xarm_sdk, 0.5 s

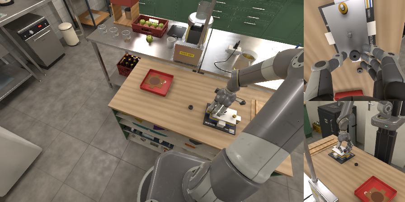R 556 -115 965, 0 0 -100, -92 39 0, 42, tips 0 -34 176, 30 31 178, 0 31 178, -30 31 178. Base. Camera 8 176 1729, 53 14 -83, 26 -97 0
arm.set_servo_cartesian([556.0, -115.5, 965.1, 179.8, 0.1, -112.7])
arm.set_gripper_position(235)
arm.move_thumb(0.0, -34.1, 176.1)
arm.move_index(30.3, 31.1, 177.9)
arm.move_middle(0.0, 31.3, 178.0)
arm.move_ring(-30.3, 31.3, 177.8)
base.move(0.0, 0.0, 0.0)

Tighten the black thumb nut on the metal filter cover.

arm.set_servo_cartesian([556.0, -115.5, 964.9, 179.9, 0.1, -111.9])
arm.set_gripper_position(178)
arm.move_thumb(0.0, -28.1, 176.1)
arm.move_index(30.3, 26.1, 177.9)
arm.move_middle(0.0, 26.3, 178.0)
arm.move_ring(-30.3, 21.8, 177.8)
base.move(-0.1, 0.0, 0.0)
